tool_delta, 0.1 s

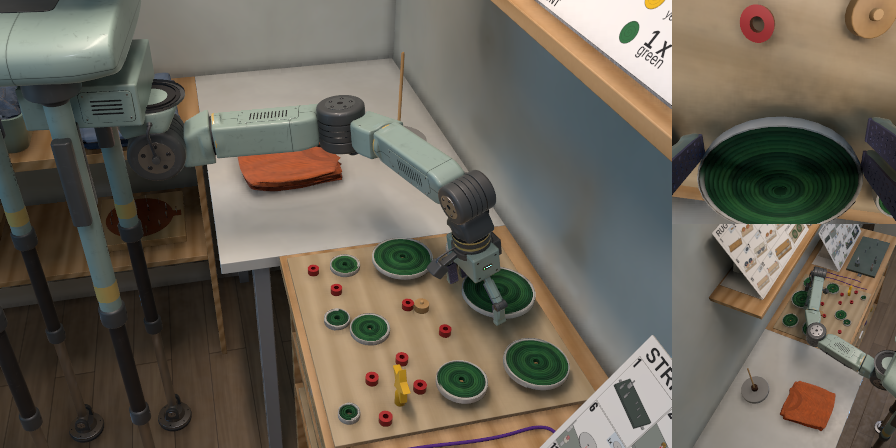R 257 881 947, 21 97 9, -42 0 91, 117. Base. Camera 1728, 0 60 80, 100 0 0

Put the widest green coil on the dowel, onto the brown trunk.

R491515461500500500487 B500500500
